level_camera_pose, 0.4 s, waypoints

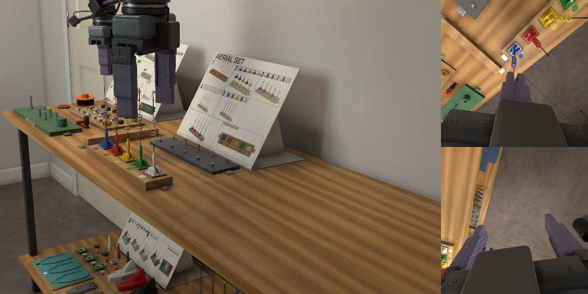R -102 168 784, 0 100 0, -40 0 -92, 94. L -309 243 1533, 0 100 0, -32 0 -95, 4. Base. Camera 1268, 1 29 96, 100 -2 0
R474542446500600500460500408094 L423561633500600500468500405004 B500500500

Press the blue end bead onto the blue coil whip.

L422562633500600500468500405000
